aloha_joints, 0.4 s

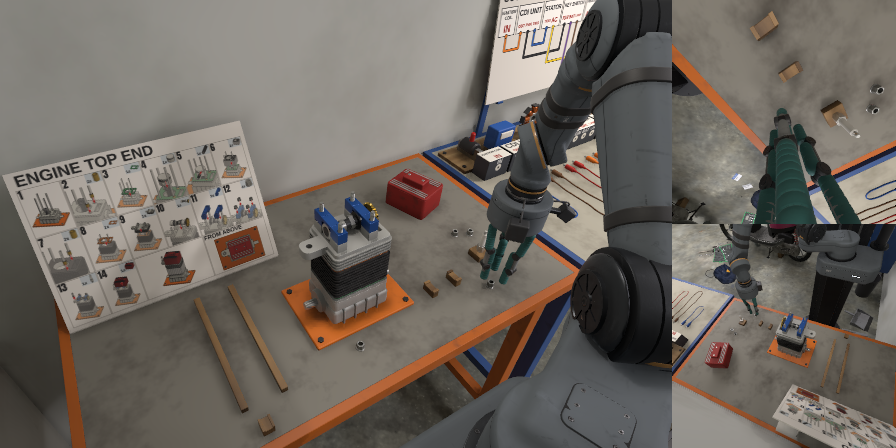R joints 71 -34 46 111 -7 26 -143, 400 -359 43, 0 0 -100, 98 19 0, 28. Torso joints 789. Base. Camera 36 242 684, 65 -39 -65, -50 -87 2
[1.232, -0.602, 0.809, 1.932, -0.120, 0.459, -2.503, 0.22, 0.789, 0.000, 0.000, 0.000]

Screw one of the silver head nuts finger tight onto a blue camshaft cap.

[1.231, -0.601, 0.836, 1.927, -0.114, 0.434, -2.495, 0.22, 0.789, 0.000, 0.000, 0.000]
